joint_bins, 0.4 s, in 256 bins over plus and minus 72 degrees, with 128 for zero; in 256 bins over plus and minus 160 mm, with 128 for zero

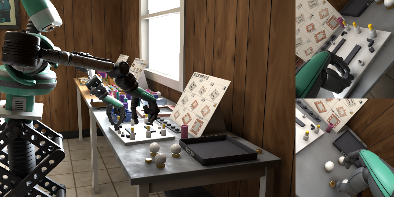R joints 45 102 -47 125 78 -41 25, 443 -362 916, 0 0 -100, 99 17 0, 43, tips 15 18 124, 24 76 126, 6 76 125, -10 40 66, -21 39 60. L joints 86 35 -104 125 32 -73 86, 405 -5 816, 1 -1 -100, -95 30 -1, 12, tips 15 -31 124, 24 -58 125, 6 -58 125, -10 -43 56, -22 -42 51. Torso joints 225. Base. Camera 125 -1491 1222, 28 94 -19, 96 -28 -1

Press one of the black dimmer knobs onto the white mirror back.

128 128 128 128 128 128 128 115 128 128 128 128 128 128 128 128 128 128 128 128 128 128 128 133 132 131 134 135 125 127 70 128 136 128 128 120 128 128 120 128 128 129 131 128 129 129 128 128 128 128
